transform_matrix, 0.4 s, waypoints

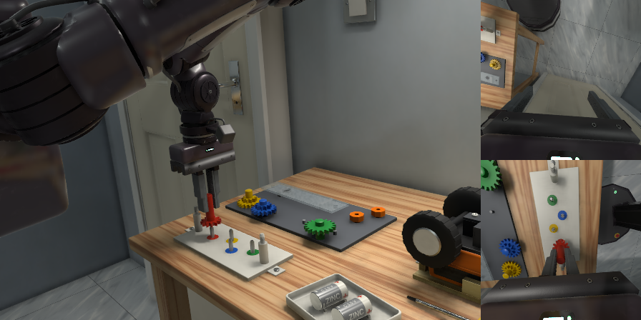R 404 -74 69, 0 0 -100, -99 17 0, 15. L 555 307 292, 0 0 -100, 0 100 0, 110. Base. Camera -135 -656 373, 71 65 -28, 65 -75 -9
right matrix: -0.168 -0.986 -0.002 0.404 -0.986 0.168 0.000 -0.074 0.000 0.002 -1.000 0.069; gripper: 0.015
left matrix: -1.000 0.001 -0.002 0.555 0.001 1.000 0.000 0.307 0.002 0.000 -1.000 0.292; gripper: 0.110
base: 0.000 0.000 0.000

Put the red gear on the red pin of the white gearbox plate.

right matrix: -0.168 -0.986 -0.002 0.405 -0.986 0.168 0.000 -0.074 0.000 0.002 -1.000 0.060; gripper: 0.009
left matrix: -1.000 0.001 -0.001 0.555 0.001 1.000 0.000 0.307 0.001 0.000 -1.000 0.292
